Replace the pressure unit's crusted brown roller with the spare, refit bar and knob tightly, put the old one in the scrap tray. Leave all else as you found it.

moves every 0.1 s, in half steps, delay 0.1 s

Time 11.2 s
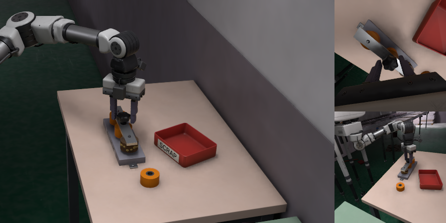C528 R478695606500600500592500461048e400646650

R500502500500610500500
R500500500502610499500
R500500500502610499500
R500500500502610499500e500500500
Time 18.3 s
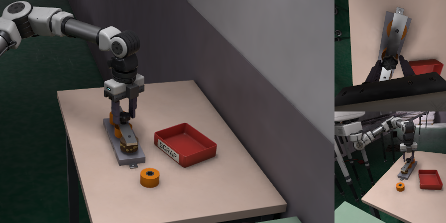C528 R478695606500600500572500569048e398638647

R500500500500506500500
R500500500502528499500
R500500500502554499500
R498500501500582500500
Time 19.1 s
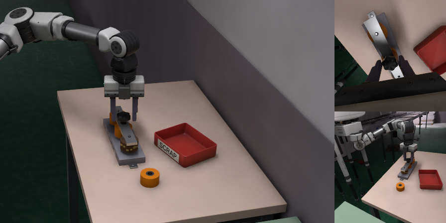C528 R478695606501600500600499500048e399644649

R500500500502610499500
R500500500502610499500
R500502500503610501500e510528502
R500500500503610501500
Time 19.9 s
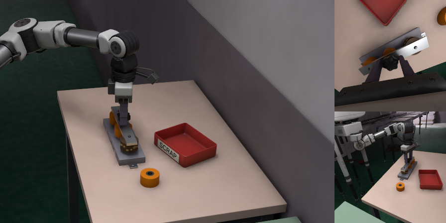C528 R478695606500600500495500400048e401652650

R500500500502612499500e497482497
R500498500502610499500
R500500500502610499500
R500502500502610499500e502500499
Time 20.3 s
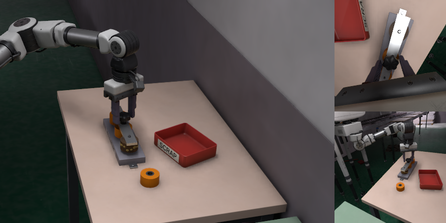C528 R478695606500600500424500435048e401651650

R500500500502610499500e497488499
R500498500502610499500
R500500500501610502500
R500502500501610502500e501494497
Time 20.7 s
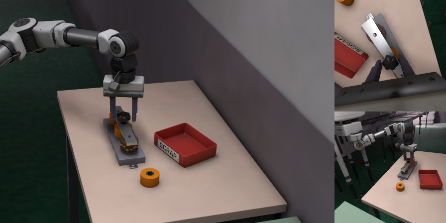C528 R478695606501600500401501510048e401652650

R500500500502610499500
R498498501502610499500
R500500500502612499500e503508501
R502502499502612499500e496488500
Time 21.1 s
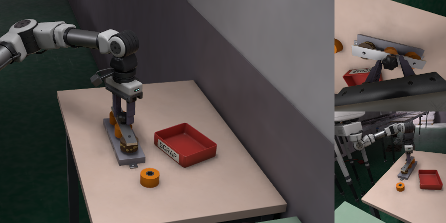C528 R478695606500600500439500579048e401653651

R500500500502608499500
R498500501501592502500
R500500500500570500500
R502500499500540500500
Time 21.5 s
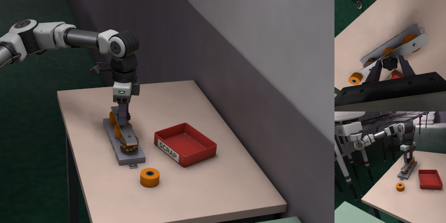C528 R478695606500600500511500599048e401653651

hold
R500500500
R500500500500500500460
R500500500500500500460
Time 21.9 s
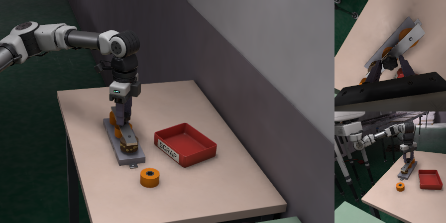C528 R478695606500600500528500596048e402654651

R500500500500500500460
hold
R500500500500500500463
hold
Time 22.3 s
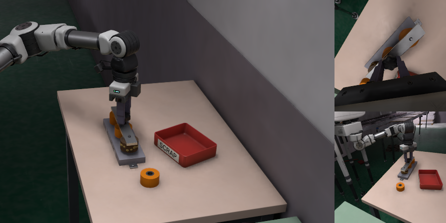C528 R478695606500600500528500596033e402654651

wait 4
R501500502500472500500
R501500502500442500500
R501500502500416500500
R500498500500400500500e492470497
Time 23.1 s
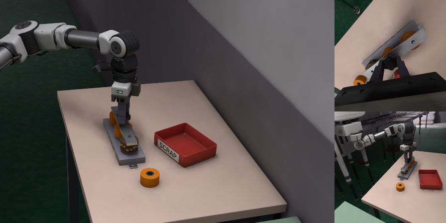C528 R478695606500600500509500600033e402653650

R500498500500392500500
R500498500498390501500
R500498500497390499500
R500498500497388499500
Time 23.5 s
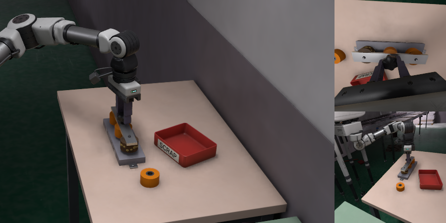C528 R478695606500600501438500578033e400647650

R500498500497388499500
R502498499497390499500
R502498499497390499500
R502498499497390497500e496496500
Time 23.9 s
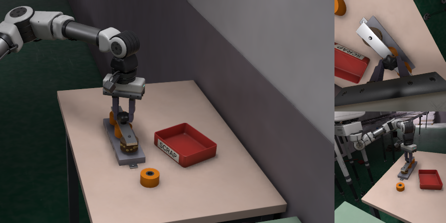C528 R478695606500600501400500508033e399641648

R502498499497390497500
R502498499497390497500e498512505
R502496499497390497500
R502496499497390497500e494498502
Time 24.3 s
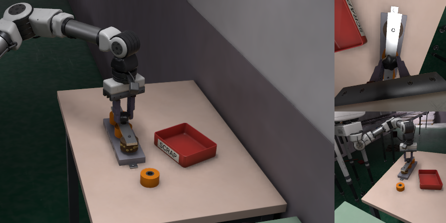C528 R478695606499600501425500433033e399640648

R502496499498390496500e498508505
R502496499498390496500
R502496499498390496500e496502502
R503496501498388496500e496502502
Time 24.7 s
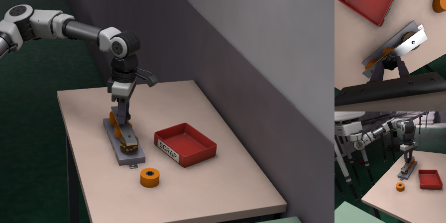C528 R478695606499600501496501400033e399640648

R503496501498390496500
R503496501498390496500e497504503
R503496501498390496500
R503496501498390496500e496494500
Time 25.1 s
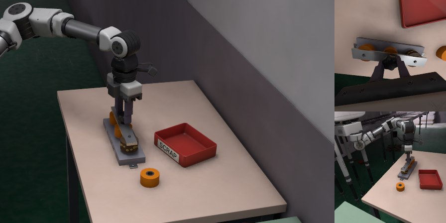C528 R478695606499600500570501429033e399640648

R503494501501388497500e497504503
R503494501501388497500
R503494501499390498500e496498502
R501494502499392498500e496502502
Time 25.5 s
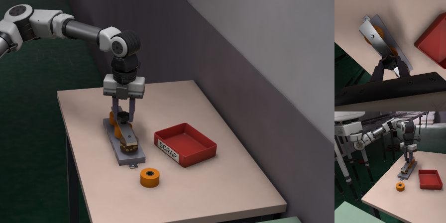C528 R478695606499600500600501502033e399640648

R501494502501408497500
R501494502501428497500
R501494502501460497500
R501494502501486497500
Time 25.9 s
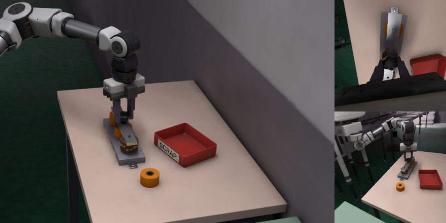C528 R478694606500600500577500564033e398638647

hold
hold
R501494502501500497515
hold
hold
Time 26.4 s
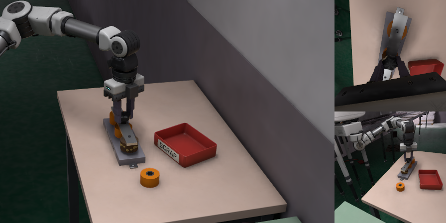C528 R478694606500600500572500569033e398637647

hold
hold
R500502500500502500500
R500502500500516500500
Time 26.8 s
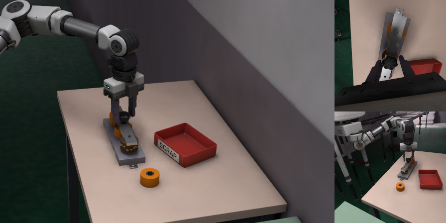C528 R478694606501600500573499569048e398637647

R499500498500540500500
R499500498500568500500e506526508
R500500500502592499500
R500502500502606499500
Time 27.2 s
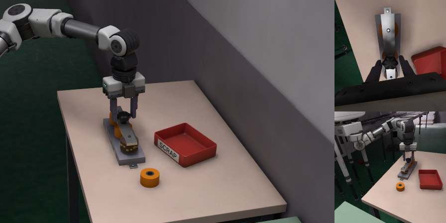C528 R478694606500600500592500538048e398640648

R500500500502610499500
R500500500502610499500
R501500502502610499500e508534508
R500500500503610501500
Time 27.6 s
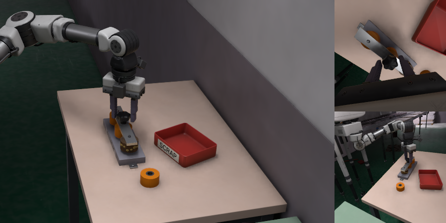C528 R478694606501600500592499460048e399646649

R500502500503610501500
R500502500500610500500
R500500500500610500500e498502501
R500500500502610499500e497492499
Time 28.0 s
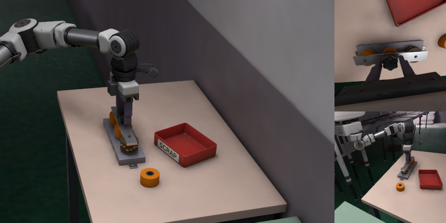C528 R478694606500600500534500406048e401652650

R500500500502612499500
R500500500502612499500e499506503
R500500500502610499500e497490499
R500500500502610499500
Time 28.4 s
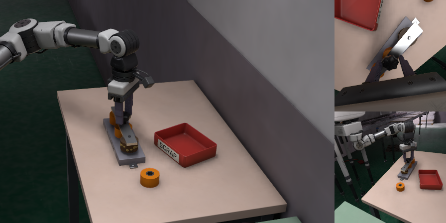C528 R478694606501600500455501411048e401652650

R500500500501610502500
R500502500501610502500e500500500
R500502500502610499500e496490500
R498500501502610499500
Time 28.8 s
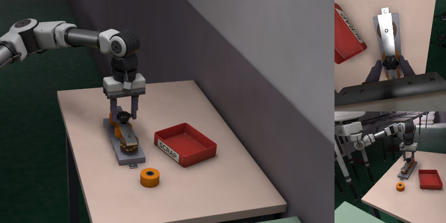C528 R478694606500600500404500471048e401652650

R500500500502610499500
R502500499500610500500e499492498
R500500500500610500500
R498498501502610499500
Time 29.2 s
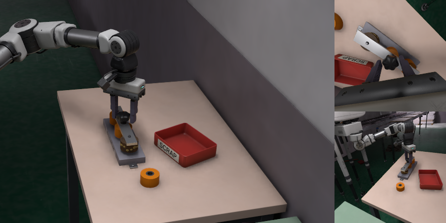C528 R478694606501600500413500549048e401652650

R500502500502612499500e504502498
R502502499503612501500e497488499
R500500500502610499500
R500500500502600499500
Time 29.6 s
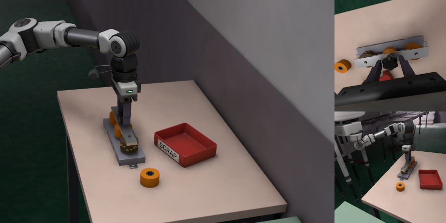C528 R478694606500600500476500597048e401651650

R501502502500584500500
R500500500500556500500
R500500500502526499500
hold
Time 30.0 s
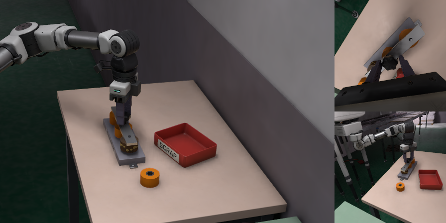C528 R478694606501600500528500596048e402654651

hold
R500500500500498500460
R500500500498498501460
R500500500498500501460
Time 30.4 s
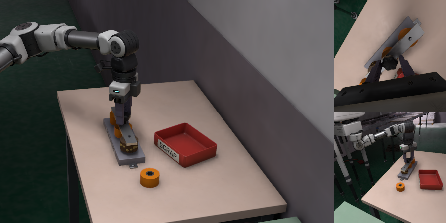C528 R478694606501600500529499596048e402654651

hold
R501500502502500499461
hold
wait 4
R501500502500472500500
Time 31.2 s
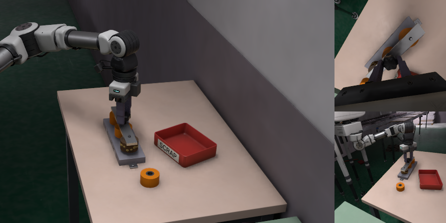C528 R478695605500600500529500596038e402655651

R501500502500442500500
R501498502500416500500
R501498502500400500500
R500498500498392501500
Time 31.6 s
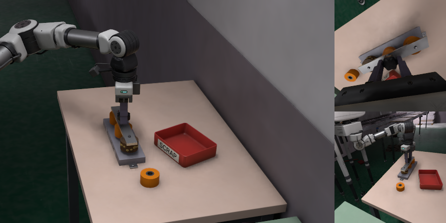C528 R478694606501600500483500599038e401653651

R500498500498388501500e491466495
R500498500498388501500
R500498500498390501500
R500498500497390499500
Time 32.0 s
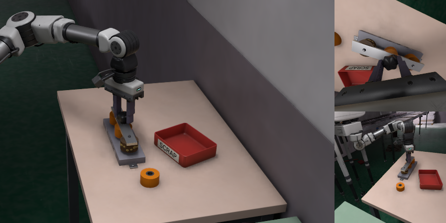C528 R478694606500600501417500556038e400646649

R500498500496390500500
R502498499496390500500
R502498499497390497500e496496500
R502496499497388497500
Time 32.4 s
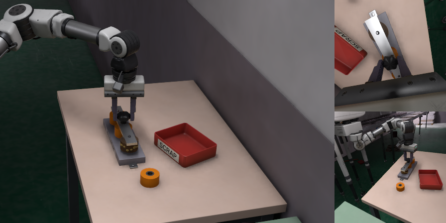C528 R478694606500600501402500478038e399640648

R502496499497388497500e496496500
R502496499497390497500e500508504
R502496499497390497500
R502496499497390497500e496500502
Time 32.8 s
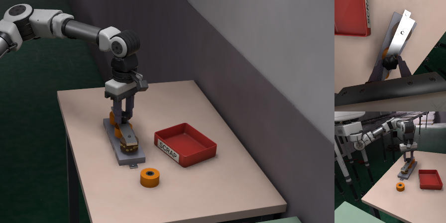C528 R478694606499600501449500414038e399640648

R502496499498390496500e497506503
R504496498498390496500e497504503
R503496501498388496500e498510505
R503496501498388496500
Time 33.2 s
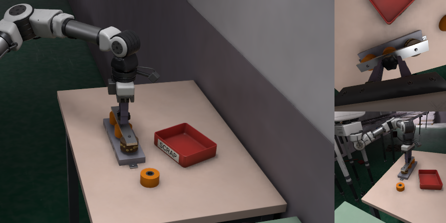C528 R478694606499600501527501404038e399640648

R503496501498390496500e494500502
R503496501498390496500e496500502
R503494501498390496500e494494500
R503494501498390496500e496500502
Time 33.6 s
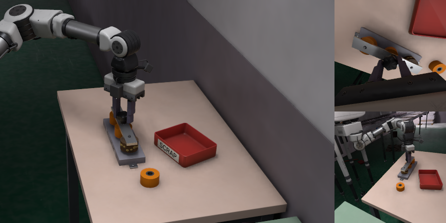C528 R478694606499600500588501453038e399640648

R503494501500390496500e496500502
R503494501501388497500
R503494501499392498500
R501494502501408497500
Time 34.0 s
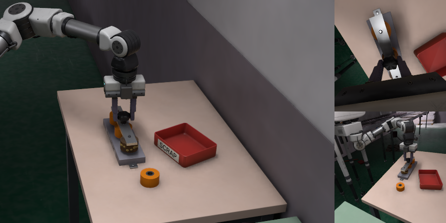C528 R478694606499600500595501532038e399639647

R501494502501428497500
R501494502501458497500
hold
hold
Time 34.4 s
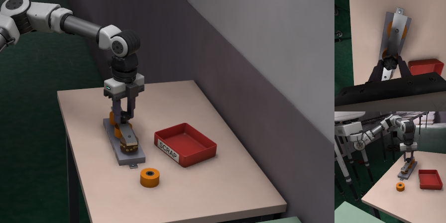C528 R478694606499600500572501569038e397634645

hold
R501494502501502497511
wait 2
R501494502501500497500
hold
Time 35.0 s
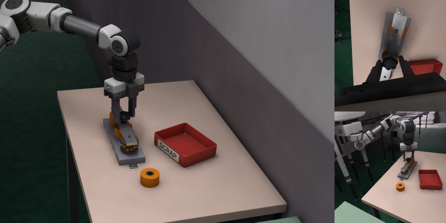C528 R478693606500600500572500569049e397633645

hold
R499500498500516500500
R499500498500542500500e503518507
R500502500500568500500
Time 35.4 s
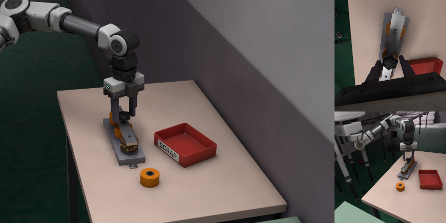C528 R478693606500600500578500563049e397633646

R501502502502592499500
R500500500502606499500
R500500500502610499500
R500500500502610499500e510536509
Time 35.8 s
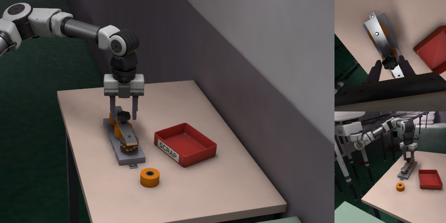C528 R478693606501600500600499500049e398639648

R500502500502610499500
R500502500500610500500
R500500500503610501500
R500500500502610499500
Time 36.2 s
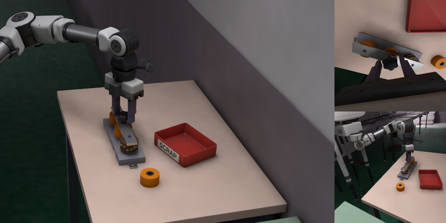C528 R478694606500600500569499427049e400646650

R500500500502610499500
R498500501502610499500
R500500500502610499500e502500499
R500502500501610502500
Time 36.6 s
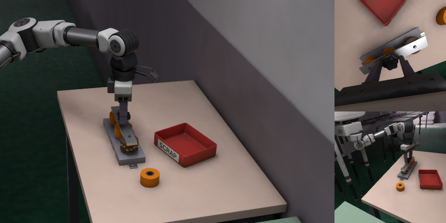C528 R478694606501600500495500400049e401651650

R500500500501610502500
R500502500502610499500e502502499
R500500500502612499500e496490500
R500498500502612499500
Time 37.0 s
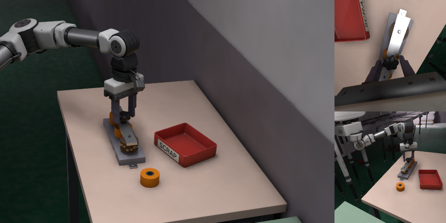C528 R478694606501600501424501435049e401652650

R500500500500610500500
R500502500500610500500e498498501
R500500500502610499500e498484496
R500500500502610499500
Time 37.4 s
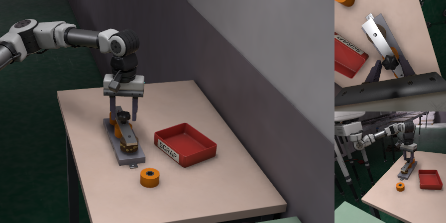C528 R478694606501600500401501511049e401652650

R500502500502610499500e502502499
R501500502502610499500e499490498
R500498500503610501500
R500500500503610501500
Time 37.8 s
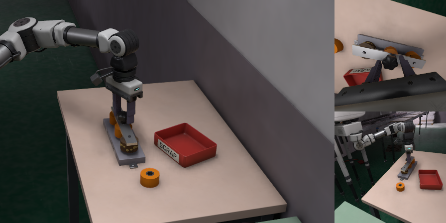C528 R478694606501600500431500573049e401651650

R500502500500610500500
R500502500500602500500
R500500500502584499500
R500500500502556499500
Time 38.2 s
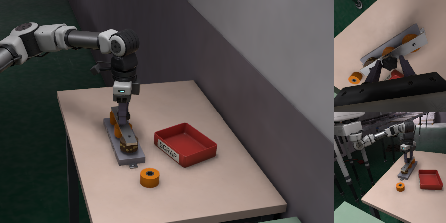C528 R478694606500600500511500599049e402655651

R500500500500526500500
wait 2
R500500500500500500460
R500500500500500500460
R500500500500500500460
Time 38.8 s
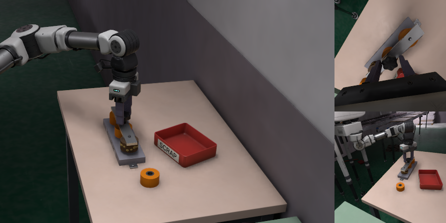C528 R478694606500600500529500596049e402656651

hold
R500500500500498500460
R501500502500498500466
hold
